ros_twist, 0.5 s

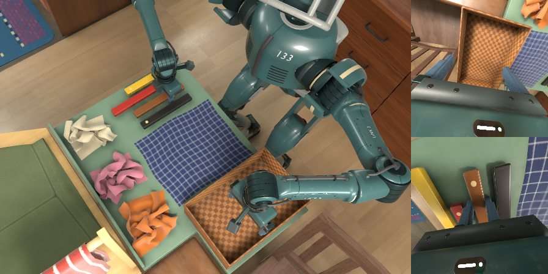R 366 -180 13, -2 -2 -100, 0 100 -2, 26. L 460 328 205, 0 0 -100, 0 -100 0, 110. Base. Camera 734 437 1212, -28 -31 -91, -79 61 4

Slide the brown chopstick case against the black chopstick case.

right_twist: {linear: {x: 0.000, y: 0.000, z: 0.000}, angular: {x: 0.00, y: 0.00, z: 0.00}}
right_gripper: {position: 0.041}
left_twist: {linear: {x: 0.000, y: 0.000, z: 0.000}, angular: {x: 0.00, y: 0.00, z: 0.00}}
left_gripper: {position: 0.110}
cmd_vel: {linear: {x: 0.000, y: 0.000}, angular: {z: 0.000}}
